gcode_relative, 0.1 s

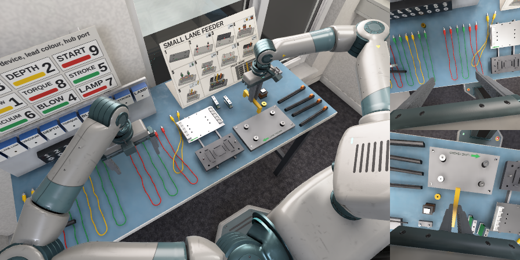R 569 -222 946, -1 0 -100, 3 100 0, 13. L 478 349 1085, 0 0 -100, 0 -100 0, 128. Base. Camera 96 315 1775, 47 -23 -85, -50 -87 -4

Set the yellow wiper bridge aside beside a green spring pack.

T1 G91 G1 X6.1 Y-0.4 Z-9.3 A0.1 B-0.1 C0.3 S0.0
T2 G91 G1 X0.3 Y0.1 Z-0.2
